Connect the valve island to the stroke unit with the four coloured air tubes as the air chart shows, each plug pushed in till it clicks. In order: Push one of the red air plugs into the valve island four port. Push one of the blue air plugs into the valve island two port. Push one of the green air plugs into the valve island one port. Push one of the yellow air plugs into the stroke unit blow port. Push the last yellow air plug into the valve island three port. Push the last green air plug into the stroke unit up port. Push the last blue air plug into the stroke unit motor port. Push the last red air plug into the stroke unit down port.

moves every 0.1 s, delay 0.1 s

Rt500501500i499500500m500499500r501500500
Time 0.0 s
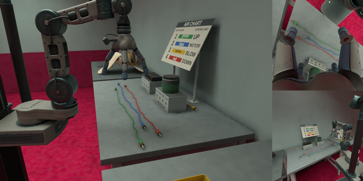C518 R488544446500600500497500600161t500407658i593500658m500593658r407500658e417494441

Rt500509501i498500500m500498500r502500500
Rt500530507i480500506m500487504r520500506
Rt500536506i480500506m500487504r520500506
Rt500535502i480500505m500487503r520500505
Rt500523498i480500503m500491501r520500503
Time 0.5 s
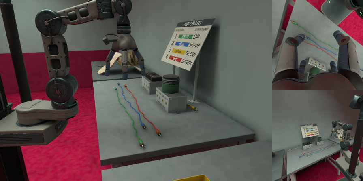C518 R488544446500600500497500600117t500445664i574500663m500580661r426500663e417494441

Rt500517496i480500502m500493501r520500502
Rt500513495i480500501m500493500r520500501
Ri484500500m500493500r520500500
Ri488500499m500494500r520500499
Ri492500498m500494499r520500497
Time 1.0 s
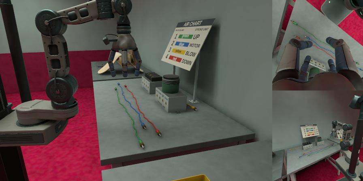C518 R488544446500600500497500600086t500465658i547500665m500569662r456500665e417494441

Ri494500498m500494499r520500496
Ri494500498m500494499r519500495
Ri494500498m500494499r519500494
R500497500i494500498m500494499r518500493
R500490500i495500497m500494498r518500491e500491500
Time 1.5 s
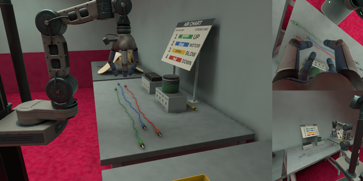C518 R488543446500600500497500600076t500465658i538500662m500560660r485500658e417494441

R500482500i495500497m500494498r517500490e500482500
R500479500i495500497m500494498r516500490e500478500
R500482500i496500498m500495499r516500489e499479500
R500488500m500497499r515500488e499485500
Rr514500487
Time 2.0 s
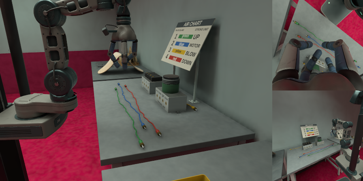C518 R488534446500600500497500600068t500465658i531500658m500552658r510500642e417484441

Rr510500489
Rr507500491
Rr504500493
Rr503500494
Rr502500494 B500500501
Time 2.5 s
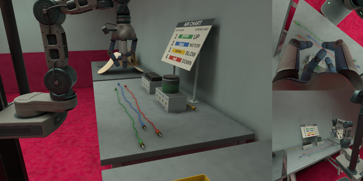C518 R488534446500600500497500600067t500465658i531500658m500551658r522500628e417484441

Rr502500494 B500500505
Rr501500494 B500500511
Rr501500494 B500500517
Rr501500494 B500500523
Rr501500494 B500500528
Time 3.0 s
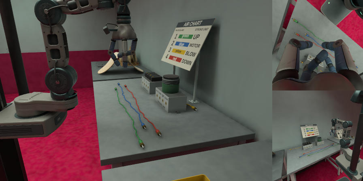C518 R488534452500600500492500600067t500465658i531500658m500551658r524500619e417484443

R500500501r501500494 B500500534
Rr500500494 B500500539
Rr500500494 B500500544
Rr500500494 B500500548
Rr500500494 B500500553
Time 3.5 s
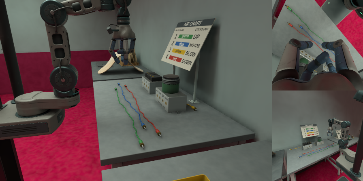C518 R485534472500600500476500597067t500465658i531500658m500551658r525500610e417484452

Rr500500494 B500500557
Rr500500494 B500500561
Rr499500494 B500500565
Rr499500494 B500500569
R499500501 B500500572
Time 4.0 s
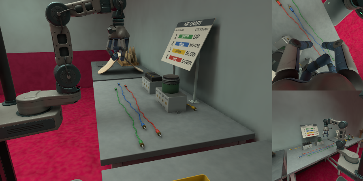C518 R476534501500600500454500589067t500465658i531500658m500551658r524500601e414484465

B500500575
B500500577
B500500579
B500500581
B500500583
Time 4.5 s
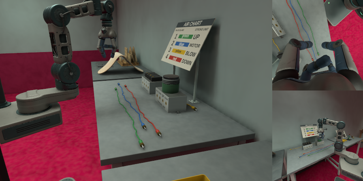C518 R454534532500600500429500571067t500465658i531500658m500551658r524500598e406484480

B500500583
B500500584
B500500584
B500500584
B500500582
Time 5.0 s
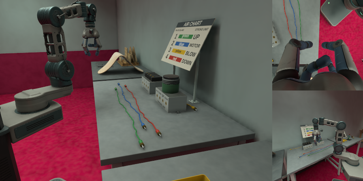C518 R422534557500600500410500544067t500465658i531500658m500551658r524500598e393484492

B500500581
B500500580
B500500578
B500500575
B500500572
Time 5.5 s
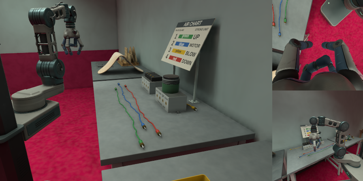C518 R386534570500600500401500515068t500465658i531500658m500551658r524500598e378484500

B500500570
B500500566
B500500562
R501500500 B500500558
B500500554
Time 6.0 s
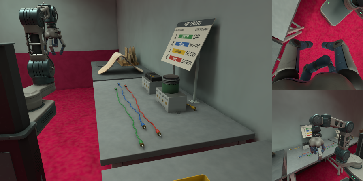C518 R354534572500600500401500490068t500465658i531500658m500551658r524500598e365484502

B500500549
B500500543
B500500538
B500500534
B500500529
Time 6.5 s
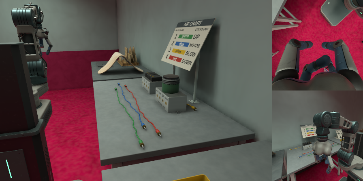C518 R334534569500600500404500474068t500465658i531500658m500551658r524500598e356484501

R501500500 B500500523
B500500517
B500500511
B500500505
B501500499
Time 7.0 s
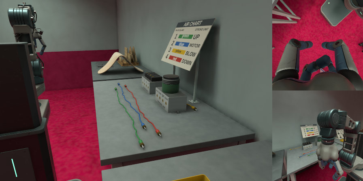C518 R327534567500600500405500468068t500465658i531500658m500551658r524500598e352484501

B503500491
R500500501 B506500482
B509500474
R501500501 B512500466
B515499459
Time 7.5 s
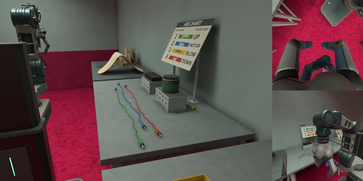C518 R335534573500600500403500475068t500465658i531500658m500551658r524500598e355484505

B517499452
R501500501 B520499447
R501500500 B522499441
B524499435
R501500500 B525498431
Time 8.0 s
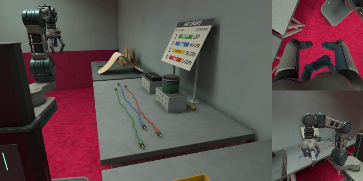C518 R361534587500600500400500497068t500465658i531500658m500551658r524500598e366484517

B527498427
B528498425
B529498423
B529498421
B530498420
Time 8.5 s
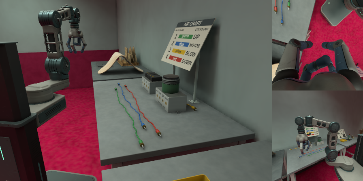C518 R400534597500600500404500526068t500465658i531500658m500551658r524500598e383484528

B530498420
B529498421
B528498424
B527498427
B526498430
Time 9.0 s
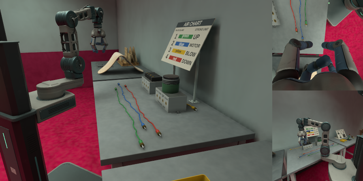C518 R440534595500600500416500554068t500465658i531500658m500551658r524500598e404484534

B524498435
B522498441
B520498447
B518499453
B516499460
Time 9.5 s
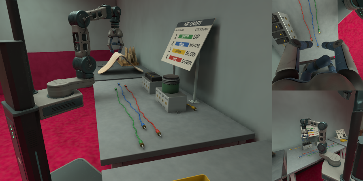C518 R469534585500600500430500572068t500465658i531500658m500551658r524500598e420484534

B513499466
R499500500 B510499473
B507499481
B503499489
R499499501
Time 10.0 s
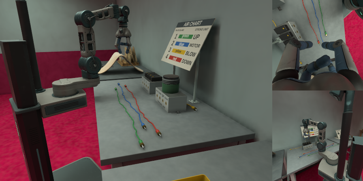C518 R480534580500600500437500578068t500465658i531500658m500551658r524500598e427484533

hold
hold
hold
hold
hold
hold
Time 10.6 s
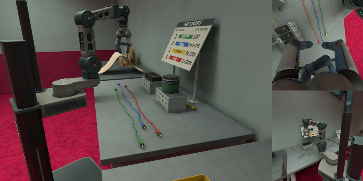C518 R480534580500600500437500578068t500465658i531500658m500551658r524500598e427484533

Ri492500501m500488501 B500500500
Ri482500493m500493503
Ri482500493m500490501
Ri483500492m500488500
Ri484500491m500486499
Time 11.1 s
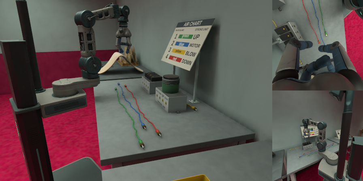C518 R480534580500600500437500578056t500465658i512500652m500540659r524500598e427484533

Ri484500490m500486498
Ri485500489m500486498
Ri486500488m500486497
Ri487500487m500487496
Ri489500488m500486496
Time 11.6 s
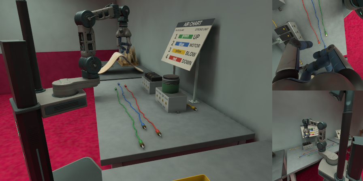C518 R480534580500600500437500578034t500465658i490500636m500518656r523500598e427484533

Ri492500489m500487495
Rm500487495
Rm500487495
R501502501500499500500m500490495
R503506504501498499500
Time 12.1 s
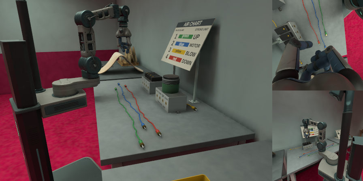C518 R480534580500600500437500578015t500465658i485500628m500499649r523500597e427484533

R505512508501495498500e505500497
R507518511502493498500e508500496
R509525513503490497500e510500495
R509531516503488495500e510500494
R508536517503486494500e511500493
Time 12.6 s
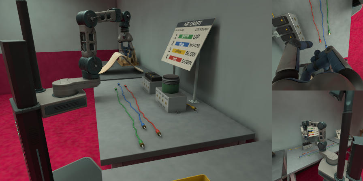C518 R484545587505600504426501567014t500465658i485500628m500498648r523500597e431484532

R506539517503484493500e511501492
R503542515503482492500e510501492
R500543512503481491500e509501491
R497543509503480490500e507501491
R495542506503480489500e505501492
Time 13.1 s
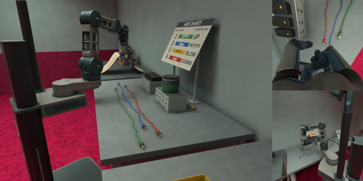C518 R485568594516598511409511540014t500465658i485500628m500498648r523500597e437484529

R492540503502480488500e503502492
R490537500501480488500e502502493
R489532497501480489500e500502493
R488527495501481490500e498502494
R488523495501483491500e497502495
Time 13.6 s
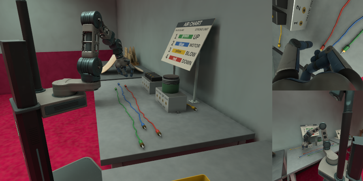C518 R481587594530593521405529505014t500465658i485500628m500498648r523500597e437486526

R489518495501485492500e497502496
R491513495500488493500e497501497
R494509496500492495500e498501498
R496505498500496498500
hold
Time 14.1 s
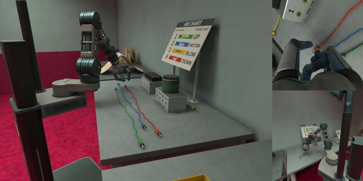C518 R477593593535589527409540488014t500465658i485500628m500498648r523500597e436486525

R500500500500499500500
R500500500
hold
hold
R500503500
R500507501
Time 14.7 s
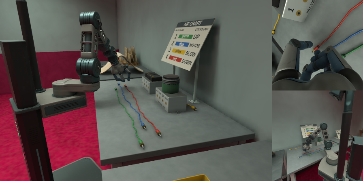C518 R477594593535589528409540487014t500465658i485500628m500498648r523500597e436486525

R500514502
R500519502
R501520502
R501519501
R500516501
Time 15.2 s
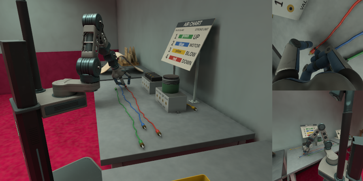C518 R477603593535590528409540487014t500465658i485500628m500498648r523500597e438489533

R500511501
R500507500
hold
hold
R500501500
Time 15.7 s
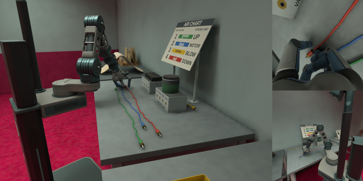C518 R477606594535589528409540487014t500465658i485500628m500498648r523500597e439490536

hold
R500500500
Rm500498499
R500501500
R500502500
R500502500
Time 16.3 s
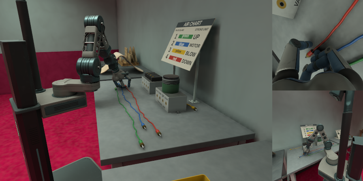C518 R477607594535589528409540487013t500465658i485500627m500497647r523500597e439490537

Rm500497498
Rm500496498
Rm500495497
Rt500511500m500498499
Rt500514501i497500498m500499499
Rt500522495
Rt500527487m500499499
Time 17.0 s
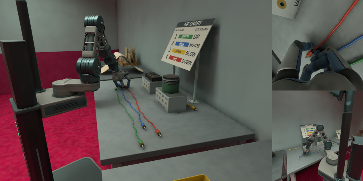C518 R477606594536589528409540487003t500476659i485500628m500498648r523500597e439490537

Rt500526485
R498504499500500501500
Rm500495498
Rm500493498
Rm500492498
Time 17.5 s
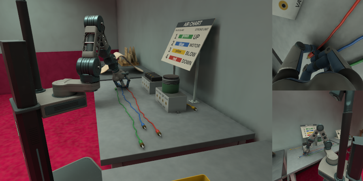C518 R477606594536589529410541488000t500482656i485500628m500498647r523500597e439490536

hold
Rm500492497
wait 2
R499501499
R499497499
R499490499499502501500t500521487m500499498
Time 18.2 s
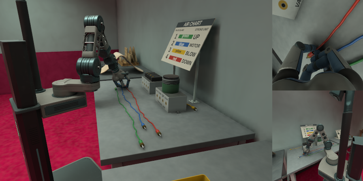C518 R477606594536589528409540487000t500482656i485500628m500497648r523500597e439490536

R500483500500504501500t500522486m500498497
R500481499500509503500t500523486m500496496
R501482497500513504500t500523486m500493496
R502483495500516504500t500523485m500490496
R503484493500518505500t500524485m500492499
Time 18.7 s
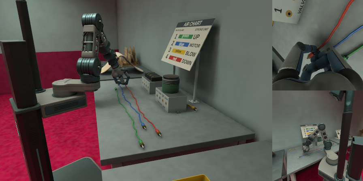C518 R477598592535591523407536501000t500484655i485500628m500500647r523500597e437487530

R504485491501518505500
R504487489501518505500
R505489486501518505500
R506490485501518504500
R507492483501518504500
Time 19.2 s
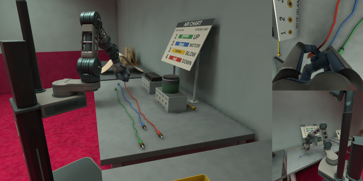C518 R479590586533594513410527534000t500484656i485500628m500499648r523500597e436486525

R508493482502518504500
R509494480503519504500
R509495480503518504500
R509497480503518504500
R510498480503518504500
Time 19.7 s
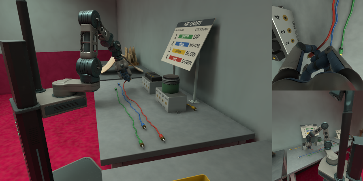C518 R484587576529595507425518563000t500484656i485500628m500499648r523500597e436485518

R511499480503518503500
R511500480503518503500
R512502481504518503500
R512503482504518502500
R513504483504518501500
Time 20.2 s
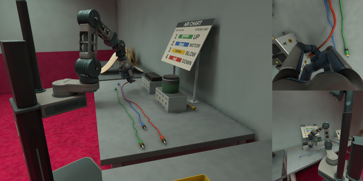C518 R490587565525597504450509586000t500484656i485500628m500499648r523500597e437485514

R513506485505518501500
R515509486505517501500e509503496
R518511487504516501500
R520514489503512501500
R521516493502508500500
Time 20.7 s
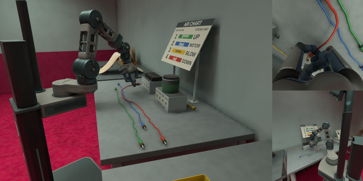C518 R498592557524597504479501598000t500484656i485500628m500499648r523500597e442486514

R517513496
R510508498
R504503500500500500500
hold
hold
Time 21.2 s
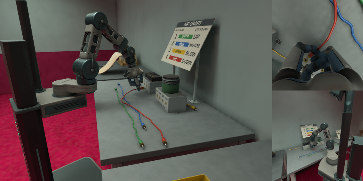C518 R504597556524597504484500599000t500484656i485500628m500499648r523500597e446488516

hold
R501500501
R502500502
R504499502
R505498503
R505499502
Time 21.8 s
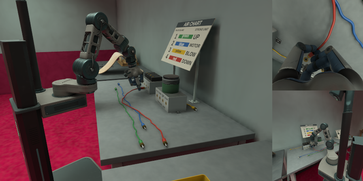C518 R505596557525597504484500599000t500484656i485500628m500499648r523500597e447488517

R505499502
R505499501
R505500501
R504500501
R503500501
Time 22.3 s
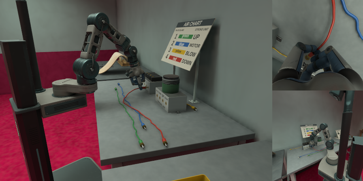C518 R508596557524597504484500599000t500484656i485500628m500499648r523500597e449489518

R503500501
hold
hold
hold
R504499501
R507499502
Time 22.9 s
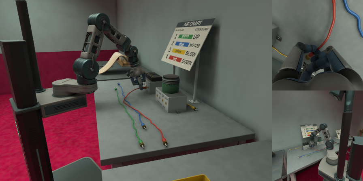C518 R509596558524597504484500599000t500484656i485500628m500499648r523500597e449489519

R509500502
R510500502
R511499503m500495497
R512499503t500525484m500493495
R512500503m500491494
